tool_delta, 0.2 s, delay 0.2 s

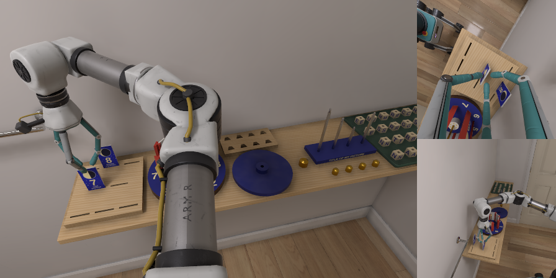R -377 476 491, -5 100 -1, -18 0 98, 23, tips 0 -18 199, 16 9 200, -15 9 200. Base. Camera 592, -4 64 77, 100 7 0

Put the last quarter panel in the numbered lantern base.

R498500512500500500485t500508500i493496500m508495500
